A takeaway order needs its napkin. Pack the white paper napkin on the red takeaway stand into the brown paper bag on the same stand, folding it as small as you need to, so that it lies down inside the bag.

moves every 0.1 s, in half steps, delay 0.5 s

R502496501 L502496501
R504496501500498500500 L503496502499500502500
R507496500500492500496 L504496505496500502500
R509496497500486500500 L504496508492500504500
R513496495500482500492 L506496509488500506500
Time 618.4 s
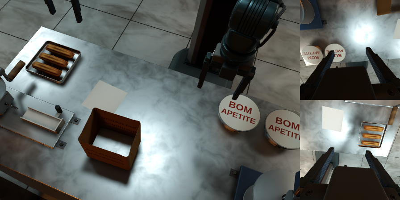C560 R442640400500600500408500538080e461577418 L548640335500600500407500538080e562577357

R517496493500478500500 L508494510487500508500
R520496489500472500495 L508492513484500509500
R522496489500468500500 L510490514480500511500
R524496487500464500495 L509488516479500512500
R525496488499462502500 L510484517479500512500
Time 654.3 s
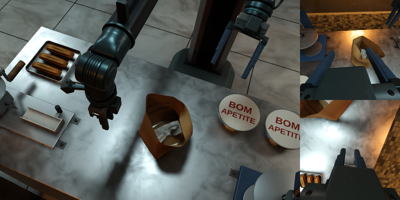C560 R476667325498600501468500405022e488604347 L558640351459557429410489543080e597604417

hold
hold
hold
hold
hold
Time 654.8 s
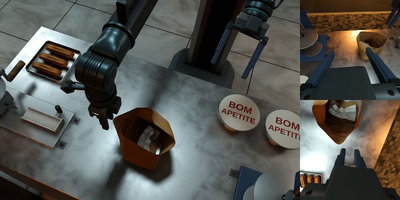C560 R476667325498600501468500405022e488604347 L558640351459557429410489543080e597604417

hold
hold
hold
hold
hold
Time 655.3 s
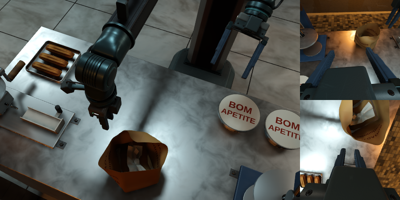C560 R476667325498600501468500405022e488604347 L558640351459557429410489543080e597604417

hold
hold
hold
hold
hold
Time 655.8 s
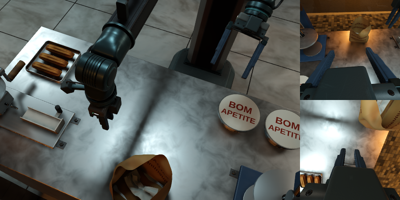C560 R476667325498600501468500405022e488604347 L558640351459557429410489543080e597604417

hold
hold
hold
hold
hold
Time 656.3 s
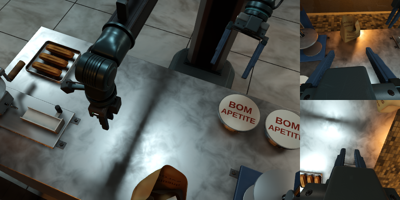C560 R476667325498600501468500405022e488604347 L558640351459557429410489543080e597604417

hold
hold
hold
hold
R494496515 L498496499
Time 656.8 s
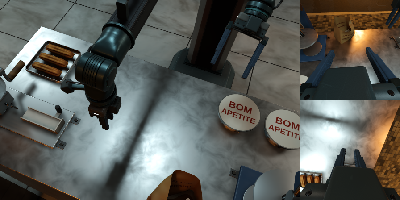C560 R476667325498600501468500405022e488604347 L558640351459557429410489543080e597604417

R487496533 L496496495
R477496555 L494496491
R468496570498500499500 L491496489
R464496584 L490496486
R462496590 L489496485
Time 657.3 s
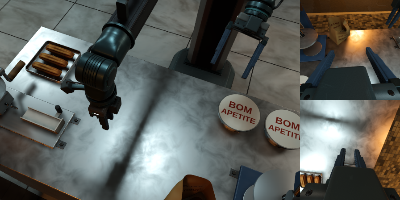C560 R476667325498600501468500405022e488604347 L558640351459557429410489543080e597604417

R461496592 L490498483
R459496591 L488498482
R459496591499500497500 L488496482
R459496591 L489496485
R463496586 L490496486
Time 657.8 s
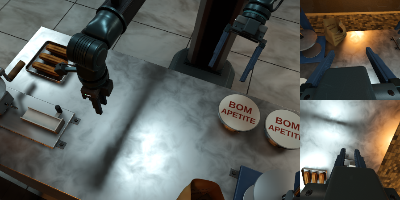C560 R469667339498600500468500405022e482604361 L556640348459557429410489543080e595604414

R467496577 L490496486
R475496561 L494496488
R482496544500500500500 L495496494
R491496523
hold
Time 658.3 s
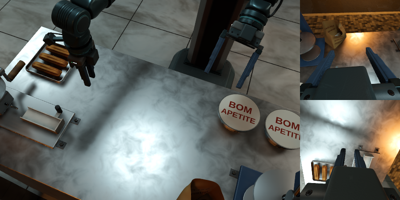C560 R458667363500600500468500405022e473604384 L552640343459557429410489543080e592604409

hold
hold
L502498501
R503496502
hold
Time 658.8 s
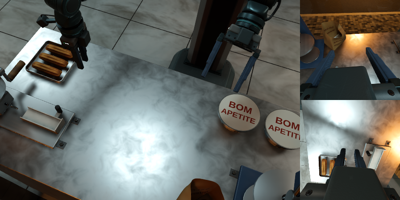C560 R452667377500600500468500405022e468604397 L550640340459557429410489543080e590604406

R503496502
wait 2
L502500497499502497460
L501506491502504494460
L499512487502506489460
L500514483503510485500
L499518477504512481500
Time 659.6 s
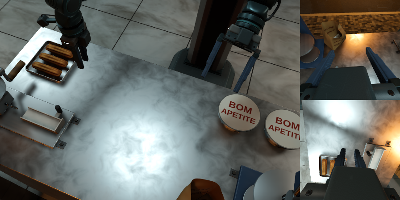C560 R452667377500600500468500405022e469604397 L550640340459557429410489543080e590604406

L499522473506514477467
L498526467505516475500
L498528464507518473500
L497530462508520471500
L497530462510522471500
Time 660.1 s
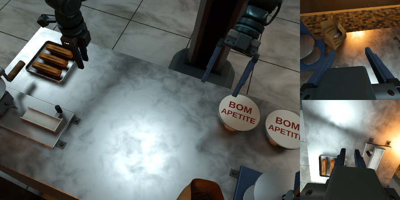C560 R452667377500600500468500405022e469604397 L550643337460561432412495547069e588604402

L498528460510524471500
L498526460509524472500
L497524459511526474500
L497524459511526474500
L497522459511526474500
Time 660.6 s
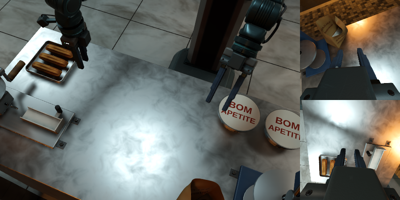C560 R452667377500600500468500405022e469604397 L549650328466573441421511560036e583604387

L497520462511528476500
L497518462513528477500
L497516459513528477500
L497514459514528480500
L497512459514530480500
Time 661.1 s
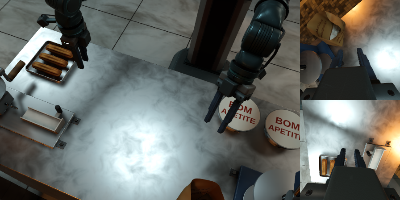C560 R452667377500600500468500405022e469604397 L548658317474586456442522578036e576604367

L498510460514530480500
L498508460515530481500
L498506460516530484500
L497502462515528486500
L497500466514526487500
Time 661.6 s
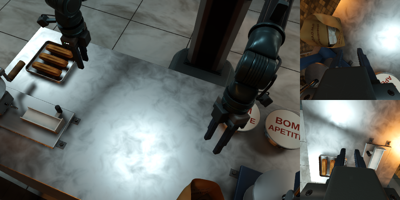C560 R452667377500600500468500405022e469604397 L546664306483594472469522592036e569604346

L498498472512522489500
L499498477510518492500
L498496482509516494500
L500496486508512496500
L501496488507508497500
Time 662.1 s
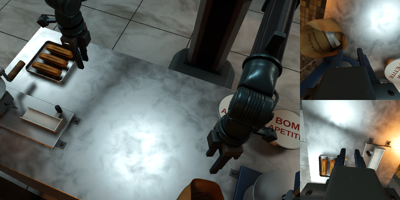C560 R452667377500600500468500405022e469604397 L546667295493599488498512599036e562604325

hold
L500496500500502500500
hold
hold
hold
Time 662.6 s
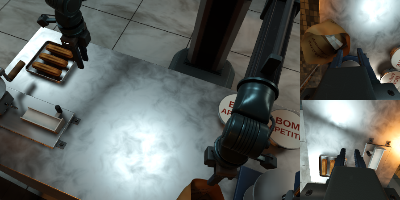C560 R452667377500600500468500405022e469604397 L545667288499600499515502599036e557604312

R502504501e499508497 L502504501e498508496
R502520501e498524499 L502520501e498524496
R502536501e498538499 L502536501e498538496
R502548501e498546499 L502548501e499546497
R502556501e498546499 L502556501e499546497
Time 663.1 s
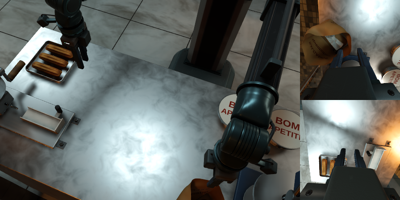C560 R452667377500600500468500405022e469604397 L544667287499600500517500598036e556604311

R501554503e498546499 L503554502e499546497
R501554503e498546499 L502554504e498546499
R502554501e498546499 L501554503e497546498
R502550501e501546498 L500550500e498546496
R502540501e501546498 L502540501e498546496
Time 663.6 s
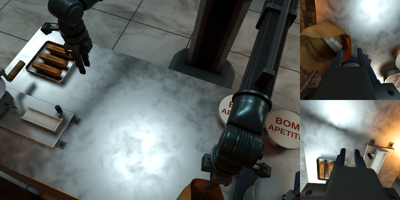C560 R452676377500600500468500405022e469611397 L545676287499600500517500598036e556611311

R502524501e500528500 L502524501e499528497
hold
hold
hold
hold
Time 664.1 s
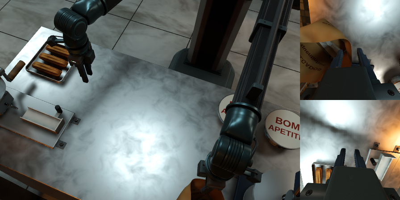C560 R452688377500600500468500405022e469624397 L545688287499600500517500598036e556624311

hold
L502494501500500500497
hold
hold
hold
L501494503500500500497
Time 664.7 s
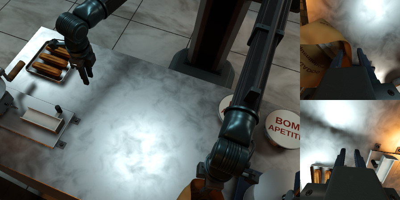C560 R452690377500600500468500405022e469627397 L545690287499600500517500598036e556627311

L501494503500500500497
hold
L502494501500500500497
hold
L502494501500500500497
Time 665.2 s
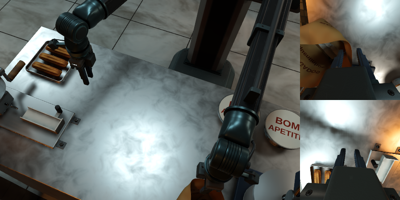C560 R452690377500600500468500405022e469627397 L545690287499600500517500598032e556627311

hold
L502494501500500500497
hold
L502494501500500500497
hold
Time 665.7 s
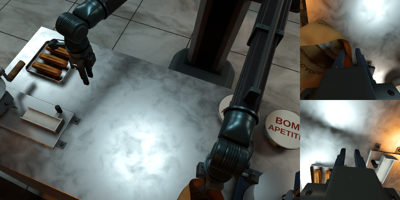C560 R452690377500600500468500405022e469627397 L545690287500600500517500598024e556627311

L501494503500500500497
hold
L502494501500500500497
hold
L502494501500500500497
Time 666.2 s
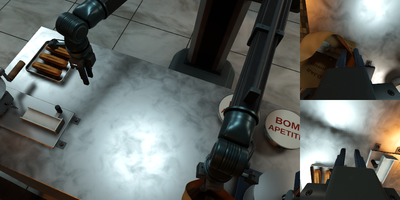C560 R452690377500600500468500405022e469627397 L545690287500600500517500598018e556627310

hold
L501494503499500502497
hold
L503494502500500500497
hold
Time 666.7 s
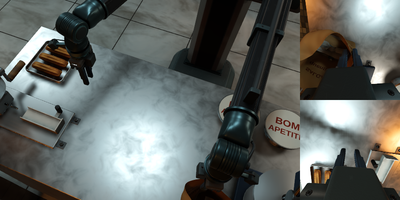C560 R452690377500600500468500405022e469627397 L545690287500600500517500598008e556627310

hold
hold
hold
hold
L497494505500502500500
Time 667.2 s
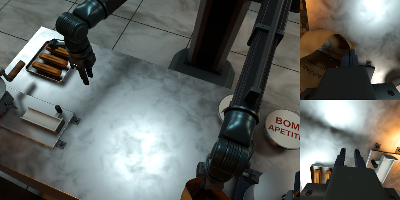C560 R452690377500600500468500405022e469627397 L545690287500600500517500598001e556627311

L492494509500504500500
L487494515500506500500
L482494519500508500500
L479494524500510500500
L475494526498512499500
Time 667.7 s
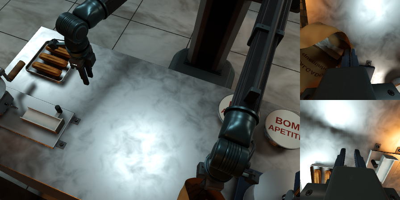C560 R452690377500600500468500405022e469627397 L545690287500600500517500598001e556627311

L471494531498514499500
L466494535500516500500
L464494538500518500500
L462494537500518500500
L461494539499520502500
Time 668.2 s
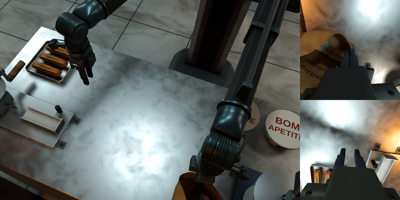C560 R452690377500600500468500405022e469627397 L540691292500600500524500597001e553627314

L460494540500520500500
L462494542500518500500
L460494540500518500500
L461494539500520500500
L460494540500520500500
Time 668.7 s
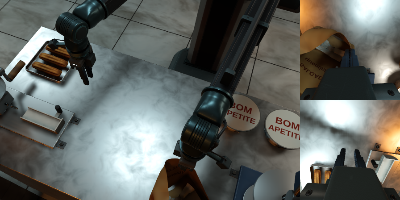C560 R452690377500600500468500405022e469627397 L530690301500600500539500592001e544627322

L461494539500518500500
L460494540502518501500
L461494539502518501500
L462494542500520500500
L462494542500520500500
